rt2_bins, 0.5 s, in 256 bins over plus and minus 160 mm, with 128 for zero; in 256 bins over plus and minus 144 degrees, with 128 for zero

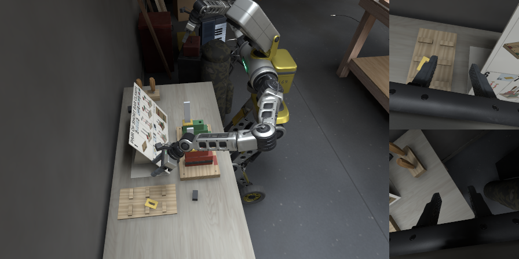R 385 -358 332, 40 -15 -91, -34 -94 0, 49. L 579 441 171, 70 1 -72, -5 -100 -6, 59. Base. Camera 464 1091 1102, -6 -67 -74, -100 9 -1

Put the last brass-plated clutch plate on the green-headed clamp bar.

0 128 128 128 128 128 128 142 133 165 90 129 121 118 119 128 128 128
